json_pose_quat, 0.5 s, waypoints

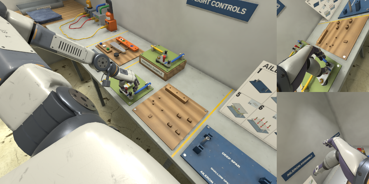R 478 -427 529, 94 20 -26, 29 -89 36, 96, tips 15 -12 123, 21 106 124, 4 106 125, -13 107 122, -28 104 102. L 359 426 89, 7 0 -100, -87 49 -6, 30, tips 15 -24 124, 24 -69 125, 6 -69 125, -10 -40 65, -22 -39 58. Base. Head 49 50. Camera 100 58 604, 42 49 -77, 76 -65 0
{"right": {"position": [0.478, -0.427, 0.529], "rotation": [0.050, 0.760, 0.230, 0.606], "gripper": 0.096, "thumb": [0.015, -0.012, 0.123], "index": [0.021, 0.106, 0.124], "middle": [0.004, 0.106, 0.125], "ring": [-0.013, 0.107, 0.122], "little": [-0.028, 0.104, 0.102]}, "left": {"position": [0.359, 0.426, 0.089], "rotation": [0.033, -0.503, 0.864, -0.016], "gripper": 0.030, "thumb": [0.015, -0.024, 0.124], "index": [0.024, -0.069, 0.125], "middle": [0.006, -0.069, 0.125], "ring": [-0.010, -0.040, 0.065], "little": [-0.022, -0.039, 0.058]}, "base": [0.000, 0.000, 0.000], "head": [0.857, 0.874]}

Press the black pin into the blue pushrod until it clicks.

{"left": {"position": [0.359, 0.426, 0.091], "gripper": 0.033, "thumb": [0.043, -0.039, 0.122], "index": [0.026, -0.093, 0.125], "middle": [0.006, -0.082, 0.128], "ring": [-0.010, -0.039, 0.071], "little": [-0.021, -0.039, 0.060]}, "head": [0.856, 0.874]}
